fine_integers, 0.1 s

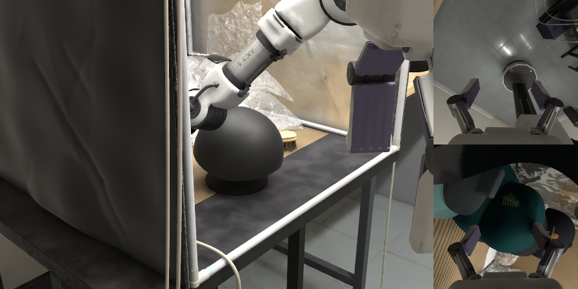R 844 -449 847, 80 -30 -52, 56 6 82, 96. L 563 247 1132, 0 0 -100, 0 -100 0, 96. Camera 663 492 1266, -2 -92 -39, -100 3 -3
84416,-44941,84694,16163,14567,5626,9600,56341,24732,113165,-31406,1,20,9600

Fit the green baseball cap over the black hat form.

84709,-45022,84653,16123,14413,5688,9600,56364,24752,113144,-31416,0,16,9600
